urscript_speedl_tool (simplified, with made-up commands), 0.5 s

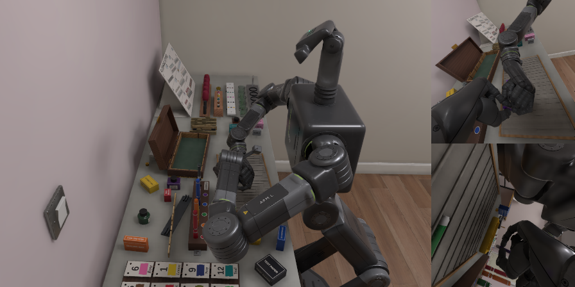R 88 906 1050, -51 42 -75, 82 -2 -57, 0, tips 19 37 106, 21 54 109, 7 45 63, -10 43 56, -22 41 51. L 83 869 1054, 28 95 13, 40 1 -92, 1, tips 15 -32 124, 17 -51 125, 6 -44 66, -10 -42 59, -22 -40 53. Base. Camera 980, 1 56 83, 100 -2 0

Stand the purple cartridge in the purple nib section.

right: speedl(in_tool([0.000, 0.000, 0.000, 0.00, 0.00, 0.00]), a=5)
right: rq_move(237)
right: set_thumb([-0.002, -0.010, 0.000])
right: set_index([-0.003, 0.017, -0.002])
right: set_middle([0.000, -0.004, 0.015])
right: set_ring([0.000, -0.004, 0.012])
right: set_little([-0.001, -0.003, 0.008])
left: speedl(in_tool([0.000, 0.000, 0.000, 0.00, 0.00, 0.00]), a=5)
left: rq_move(255)
left: set_thumb([0.000, -0.002, -0.001])
left: set_index([0.001, 0.003, -0.001])
left: set_middle([0.000, 0.000, 0.002])
left: set_ring([0.000, 0.002, 0.002])
left: set_little([-0.001, 0.002, 0.003])
set_base([0.000, 0.000, 0.000])
